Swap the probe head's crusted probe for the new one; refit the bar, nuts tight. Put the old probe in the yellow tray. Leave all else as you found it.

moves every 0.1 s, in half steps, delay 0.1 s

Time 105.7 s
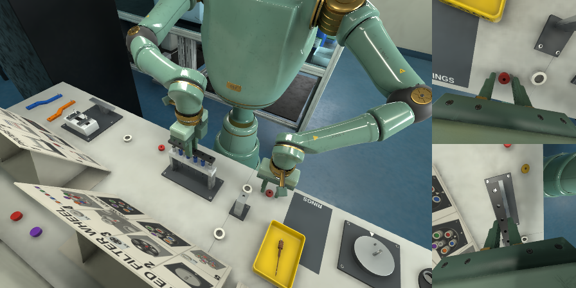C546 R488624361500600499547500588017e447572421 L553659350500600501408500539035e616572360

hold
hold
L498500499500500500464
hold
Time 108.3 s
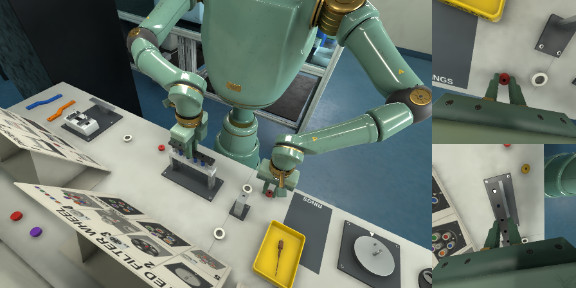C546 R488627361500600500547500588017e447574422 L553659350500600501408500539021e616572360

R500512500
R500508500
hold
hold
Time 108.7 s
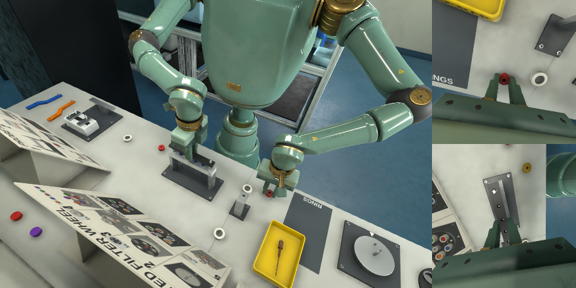C546 R488629361500600500547500588017e448575422 L553659350500600501408500539021e616572360

R499504502500500500515
hold
hold
hold
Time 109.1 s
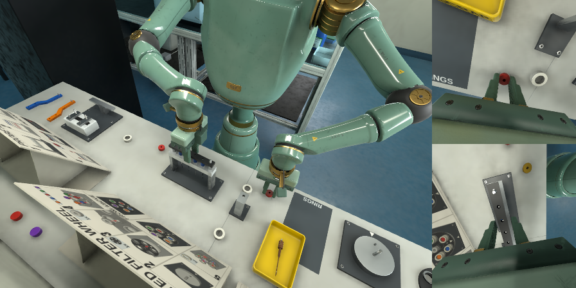C546 R487629361500600500547500588032e447575422 L553659350500600501408500539021e616572360

R500488500 L502490501498496499500
R500472500 L499476502498490499500
R495454507500498500500 L497454501500482500500
R484438517500492500505 L495430502502472501500
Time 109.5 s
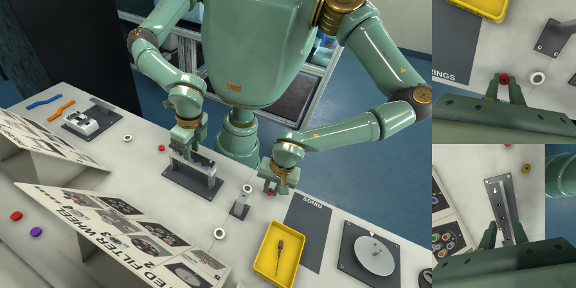C546 R487624362500600500547500588032e446572422 L553654350500600500405500532021e618569360

R464448535500484500500 L495416502502466501500
R443480554500476500500 L495412502500464500500
R429502568500470500504e430518560 L492410503500462500500
R427510574503466499500 L486414503501464498500
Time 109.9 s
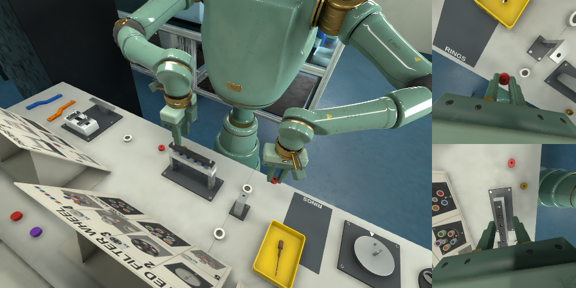C546 R476618372500600499531501595041e432570431 L551635350499600500400499505021e621561359

R428516570503466499504 L475422503501464498500
R431526567502466501500 L457436504502462501500
R441544560502466501500 L435452506502462501500
R452566547500466500500 L415468506500464500500
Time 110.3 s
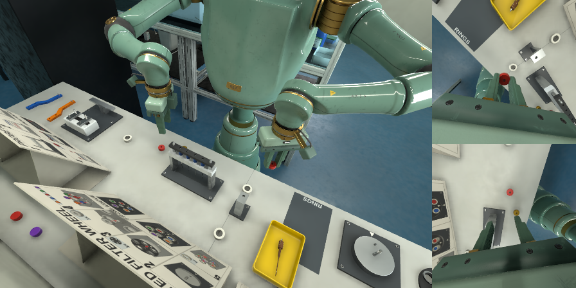C546 R462624387500600500506500600045e421576447 L542621351500600500403500477021e613555354

R465584533500468500500 L402478507500466500500
R478590521502474501500 L397486508500466500500
R488578513501480503504e519548527 L397490508499466502500
R494558508499486502500 L401490509499470502500
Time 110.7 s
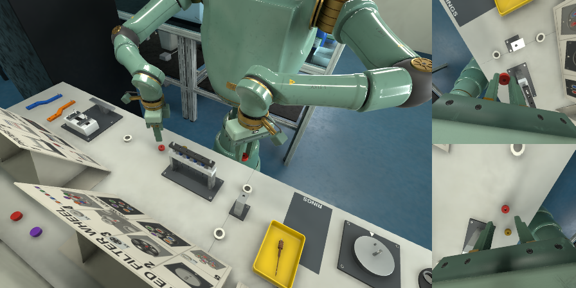C546 R456642392500600501485500599049e423587456 L520617352501600500412501452021e591553349

R498538506498490499497 L415494508499478502500
R498522504498494499500 L437502506
R499512502 L458506502499498502500
L476504501
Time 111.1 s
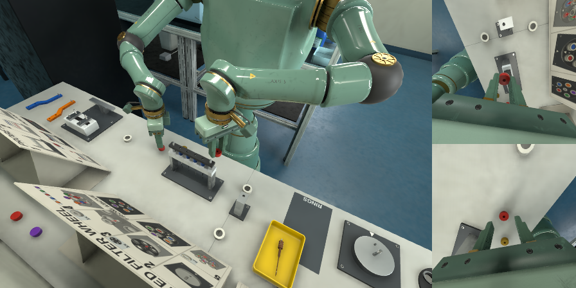C546 R456648393501600500480500598046e424590458 L505617354501600500418501443021e576552350

L488502502
hold
L499500502
hold
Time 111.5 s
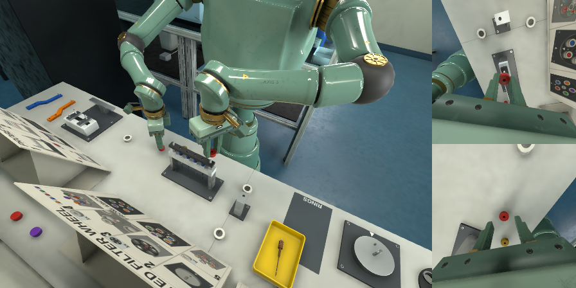C546 R456648392501600500480500598046e424590458 L503618354500600500417500444021e574553350

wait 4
R500514500 L499508502
R500530500500500500494 L497518501
R499536502 L497520501
R499534502500498500490 L499518502
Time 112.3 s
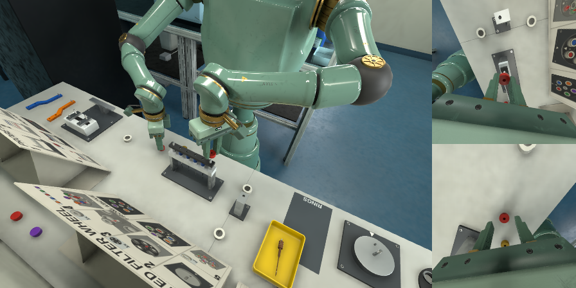C546 R456653392501600500480500598040e426592459 L503620354500600500417500444021e574554351

R502524501 L499514502
R502516501 L499512502
R500508500 L500510500
L502510501
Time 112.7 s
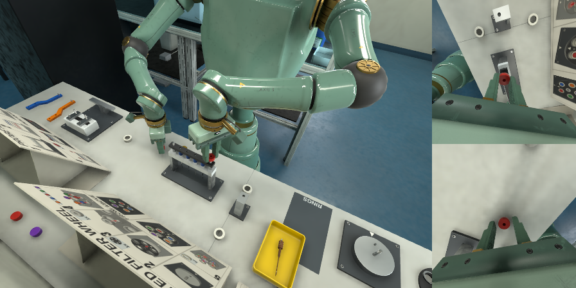C546 R456658392501600500479500598036e427594459 L502624354500600500417500444021e573556351

hold
hold
R501498503
R501498503500500500464
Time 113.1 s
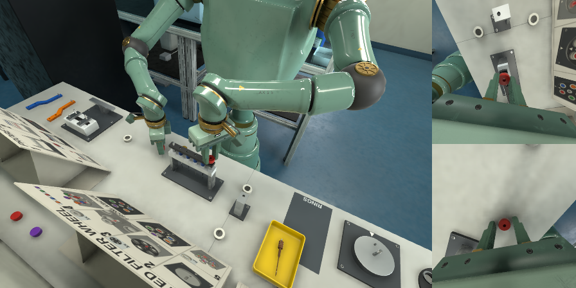C546 R456658392501600500479500598036e427594459 L502625354500600500417500444021e573557351

hold
hold
hold
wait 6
R502480501 L501502503
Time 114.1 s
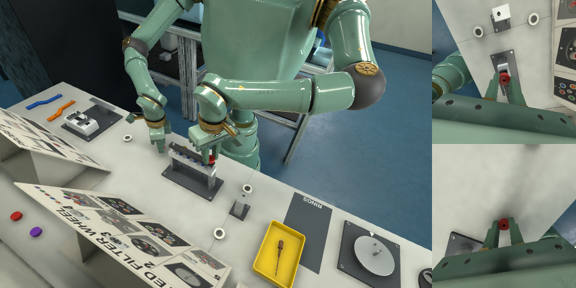C546 R456658392501600500479500598021e427594459 L502625354500600500417500444021e573557351

R500458500 L500504500500506500500
R498438499500494500500 L500504500500544500500
R498428499500484500500 L500504500500586500500
R498438499502474501500 L500504500500604500500
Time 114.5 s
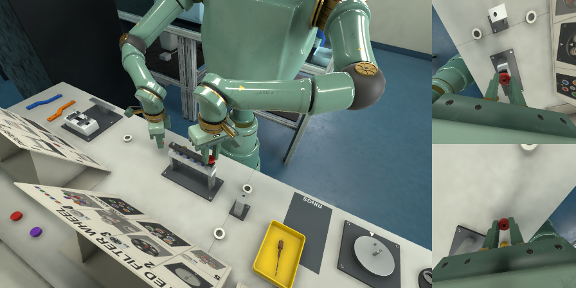C546 R456648392500600499476501597021e423588458 L503625354500600500407500464021e574558351

R497458501502466501500 L500504500500608500500
R497468501501462498500 L500504500500608500500
R496468500501462498500 L498504499498610499500
R496468500500464500500 L498504499498610499500
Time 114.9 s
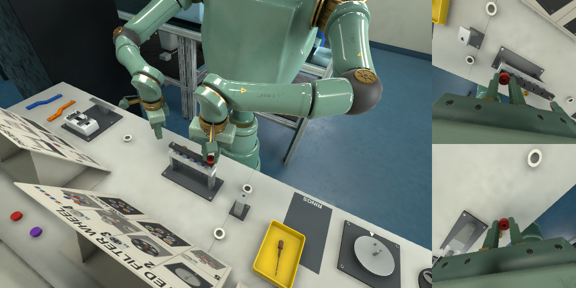C546 R455638393501600500452500588021e420584457 L503625354500600500410500543021e574562352

R497470501500464500500 L497504501498608499500
R496470500500462500500 L497504501498608499500
R496470500500464500500 L497504501498608499500e499526508
R496468500500464500500 L496504500500608500500
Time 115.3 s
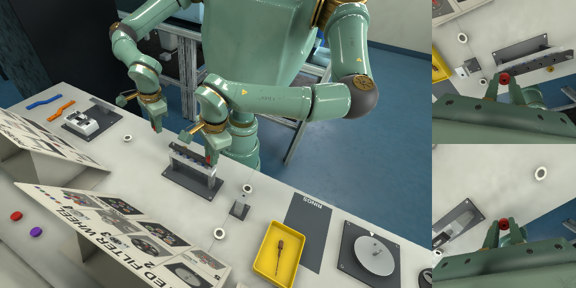C546 R454631393500600500429500570021e419581456 L503625354500600500469500595021e575566353

R497468501500464500500 L495504502498608499500
R496470500500462500500e497492497 L495504502498610499500
R494470500501462498500e497494497 L497504503500610500500
R495476502501464498500 L496504505500608500500
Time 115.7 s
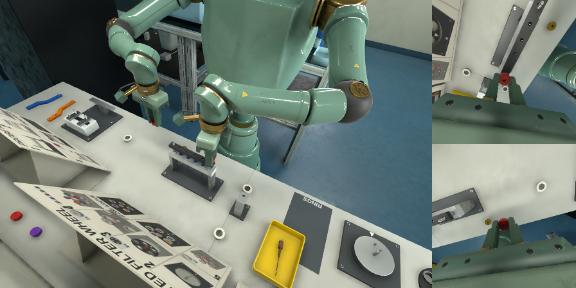C546 R454624393500600500412500547021e418578456 L503625354501600500549500587021e575570354

R493478501500464500500 L496504505498608499500
R492482503500464500500 L496504505500608500500
R490488503500464500500 L496504505500608500500
R490490503500464500500 L498504506500610500500
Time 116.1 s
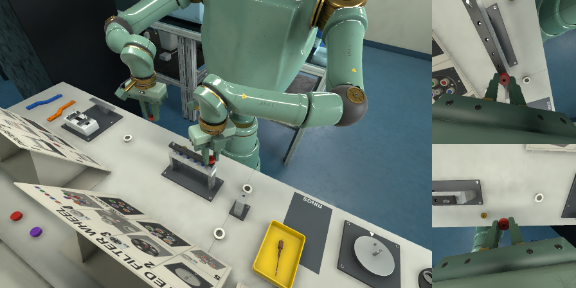C546 R452620393500600500402500521021e417577456 L503625354501600500597499524021e574573355

R490490503500464500500 L498504506500608500500e499526513
R490488503500464500500 L498504506500608500500
R491490505500464500500 L500504506500610500500
R491490505500464500500 L500504504500610500500
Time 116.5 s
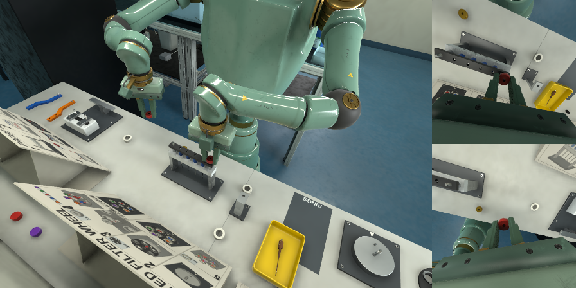C546 R450618393500600500400500493021e416577457 L502625354500600500584500446021e574577357

R490490503500464500500 L500504504498608499500
R490490503500462500500 L500504504498608499500
R492490503500462500500e501508503 L500504504498608499500e495524513
R492490503500464500500 L501504503498610499500
